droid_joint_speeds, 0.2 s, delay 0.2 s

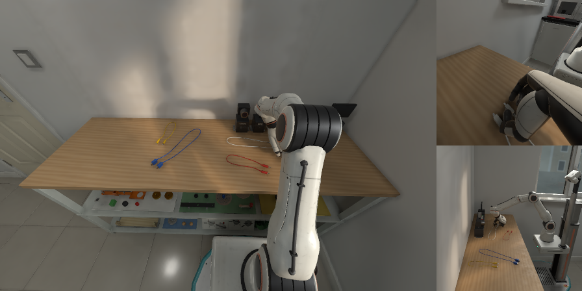R joints 4 31 89 -64 102 147, 592 -209 14, 24 -41 -88, -94 -31 -12, 12, tips 24 43 154, 25 91 156, 9 62 105, -14 57 94, -31 56 85. Torso joints 365. Base. Camera 23 159 614, 71 2 -71, 3 -100 0

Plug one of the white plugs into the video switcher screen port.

[-0.01, -0.15, 0.19, 0.02, -0.05, 0.05, 0.91, 0.000, 0.000, 0.000, 0.000, 0.000, 0.000, 0.000, 0.000, 0.000, 0.000, 0.000, 0.000, 0.000, 0.000, 0.000, 0.000, 0.000, 0.000, 0.00]
